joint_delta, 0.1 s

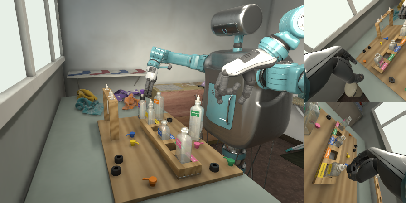R joints 107 61 -89 127 84 -59 4, 449 -169 209, 19 -11 -98, 48 88 0, 25, tips 15 28 124, 25 69 125, 7 67 125. L joints 89 91 -49 120 107 -79 20, 386 347 312, -6 -20 -98, -95 30 0, 25, tips 15 -19 124, 15 -74 125, 7 -44 74. Torso joints 298. Base. Camera 749 745 447, -32 -90 -28, -94 33 2

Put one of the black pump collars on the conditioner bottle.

R496483499521473496556485t503520494i499490497m500491497 L500500500500500500500499t500500500i500500500m500500499 B500500500
